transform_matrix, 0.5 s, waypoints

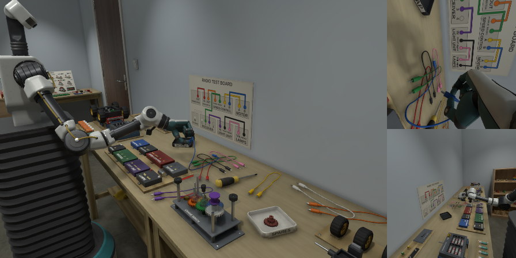R 557 -544 116, 24 -72 -65, 97 24 8, 0, tips 19 36 106, 19 56 108, 6 46 62, -10 44 55, -22 42 50. Base. Camera -45 -1450 533, 53 79 -31, 82 -57 -3
matrix: -0.103 0.966 0.235 0.557 0.650 0.244 -0.720 -0.544 -0.753 0.079 -0.653 0.116; gripper: 0.000; thumb: 0.019 0.036 0.106; index: 0.019 0.056 0.108; middle: 0.006 0.046 0.062; ring: -0.010 0.044 0.055; little: -0.022 0.042 0.050
base: 0.000 0.000 0.000

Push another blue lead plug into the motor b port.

matrix: -0.138 0.957 0.255 0.482 0.651 0.282 -0.705 -0.595 -0.746 0.069 -0.662 0.078; thumb: 0.019 0.046 0.101; index: 0.022 0.045 0.101; middle: 0.007 0.046 0.061; ring: -0.011 0.043 0.055
